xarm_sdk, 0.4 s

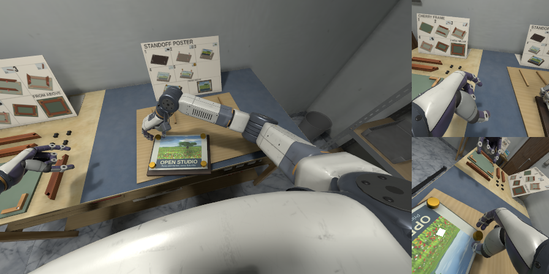R 515 104 67, 0 0 -100, 17 99 0, 38, tips 15 21 125, 24 73 126, 6 74 126, -10 40 66, -21 39 59. L 441 393 149, 26 -59 -77, -91 -41 0, 37, tips 12 -10 124, 21 -88 126, 5 -36 72, -9 -34 63, -20 -35 59. Base. Head -15 56. Camera 119 -19 585, 54 -14 -83, -26 -97 0
right.set_servo_cartesian([514.9, 104.3, 66.6, 180.0, -0.1, 170.1])
right.set_gripper_position(333)
right.move_thumb(15.0, 20.6, 124.6)
right.move_index(23.6, 73.0, 125.6)
right.move_middle(6.4, 73.5, 125.8)
right.move_ring(-10.3, 40.4, 66.0)
right.move_little(-21.1, 38.7, 59.2)
left.set_servo_cartesian([440.7, 393.1, 148.9, -179.8, -40.0, -66.1])
left.set_gripper_position(326)
left.move_thumb(11.8, -9.9, 124.2)
left.move_index(21.2, -87.7, 125.7)
left.move_middle(5.3, -35.8, 72.0)
left.move_ring(-9.0, -34.4, 63.0)
left.move_little(-20.3, -35.1, 58.7)
base.move(0.0, 0.0, 0.0)
head.move(-15.0, 56.1)

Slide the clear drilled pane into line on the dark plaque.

right.set_servo_cartesian([518.1, 103.5, 66.4, 179.9, -0.1, 169.5])
right.set_gripper_position(137)
right.move_thumb(15.0, 33.6, 124.6)
right.move_index(23.6, 60.0, 125.6)
right.move_middle(6.4, 60.5, 125.8)
right.move_ring(-10.4, 40.6, 65.9)
right.move_little(-20.8, 38.7, 59.1)
left.set_servo_cartesian([441.0, 393.8, 148.8, -179.8, -40.0, -66.1])
left.set_gripper_position(327)
left.move_thumb(12.1, -10.0, 124.2)
left.move_index(21.6, -87.8, 125.7)
left.move_middle(5.4, -35.6, 72.4)
left.move_ring(-9.1, -33.9, 63.8)
left.move_little(-19.7, -35.2, 58.6)
base.move(0.0, 0.1, 0.0)
